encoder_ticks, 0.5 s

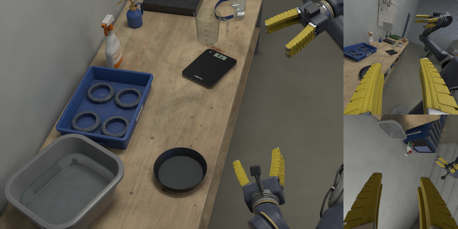R joints 101 35 -35 135 -125 94 17, 401 -40 600, 55 78 -29, -83 54 -14, 87. L joints 13 61 51 142 -76 81 2, 301 303 466, 48 -86 -15, -78 -50 37, 87. Camera 15 1159 1554, 38 -59 -71, -86 -50 -5
3199,2448,1644,3583,623,3123,2242,87,2196,2746,2623,3664,1184,2965,2075,87

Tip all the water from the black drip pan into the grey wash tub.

3242,2407,1429,3579,540,3167,2117,68,2139,2769,2398,3632,1064,2881,2078,68
